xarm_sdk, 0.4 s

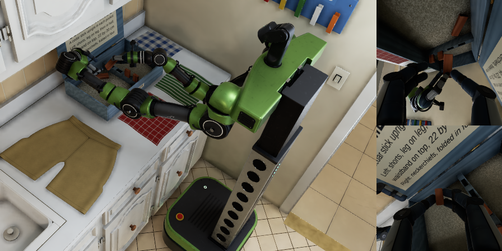R 755 55 181, 82 13 -56, -21 -84 -50, 9, tips 0 -13 144, 12 13 146, -12 13 146. L 775 162 198, -22 -69 -69, 86 -46 19, 43, tips 0 31 145, 12 -30 147, -12 -30 146. Base. Camera -259 1169 1539, 28 -58 -77, -79 -59 15
right.set_servo_cartesian([754.9, 54.9, 180.9, -138.4, -41.6, -44.5])
right.set_gripper_position(59)
right.move_thumb(0.0, -12.7, 144.3)
right.move_index(11.5, 13.1, 146.2)
right.move_middle(-11.5, 13.1, 146.3)
left.set_servo_cartesian([775.4, 161.9, 198.4, 164.3, 44.6, 50.6])
left.set_gripper_position(292)
left.move_thumb(0.0, 30.6, 145.1)
left.move_index(11.5, -29.7, 146.8)
left.move_middle(-11.5, -29.9, 146.4)
base.move(0.0, 0.0, 0.0)

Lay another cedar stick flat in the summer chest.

right.set_servo_cartesian([774.9, 22.2, 169.8, -155.9, -42.7, -24.8])
right.set_gripper_position(0)
right.move_thumb(0.0, -0.4, 138.7)
right.move_index(11.5, 2.8, 141.7)
right.move_middle(-11.5, 1.8, 141.9)
left.set_servo_cartesian([777.2, 168.5, 205.5, 164.4, 44.5, 50.7])
left.set_gripper_position(293)
left.move_thumb(0.0, 30.7, 145.1)
left.move_index(11.5, -29.6, 146.7)
left.move_middle(-11.5, -30.0, 146.3)
